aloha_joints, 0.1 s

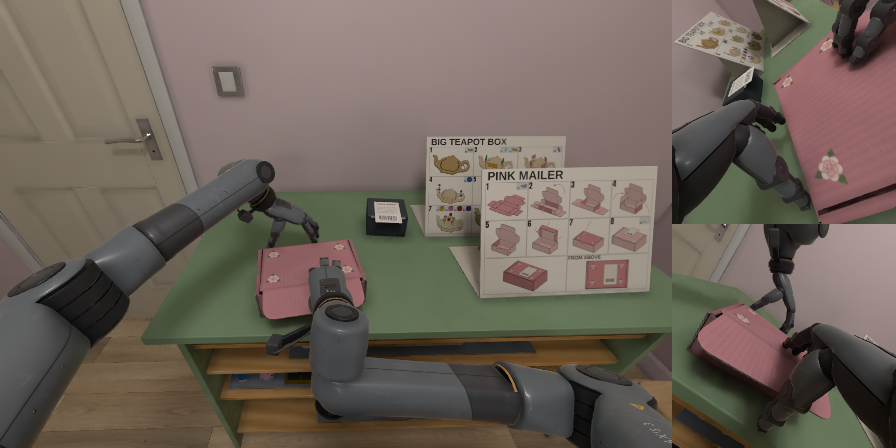R joints 43 36 -69 124 -10 -87 81, 524 17 871, 43 3 -90, 90 7 44, 96, tips 17 -12 122, 29 106 123, 6 108 125, -18 107 121. L joints 71 36 -53 59 95 -69 -46, 714 95 864, 4 4 -100, -25 97 3, 96, tips 16 13 122, 29 -106 123, 6 -107 125, -18 -107 121. Torso joints 548. Base. Camera 138 -3 1321, 82 -2 -57, -3 -100 0
[1.245, 0.622, -0.919, 1.029, 1.661, -1.204, -0.808, 1.00, 0.016, 0.013, 0.122, 0.029, -0.106, 0.123, 0.006, -0.107, 0.125, -0.018, -0.107, 0.121, 0.744, 0.630, -1.204, 2.159, -0.174, -1.526, 1.416, 1.00, 0.017, -0.012, 0.122, 0.029, 0.106, 0.123, 0.006, 0.108, 0.125, -0.018, 0.107, 0.121, 0.548, 0.000, 0.000, 0.000]

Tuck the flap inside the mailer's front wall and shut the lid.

[1.225, 0.652, -0.915, 1.080, 1.660, -1.202, -0.791, 1.00, 0.016, 0.013, 0.122, 0.029, -0.106, 0.123, 0.006, -0.107, 0.124, -0.018, -0.107, 0.121, 0.780, 0.593, -1.123, 2.130, 0.014, -1.554, 1.343, 1.00, 0.017, -0.013, 0.122, 0.029, 0.107, 0.123, 0.006, 0.107, 0.125, -0.018, 0.107, 0.121, 0.548, 0.000, 0.000, 0.000]
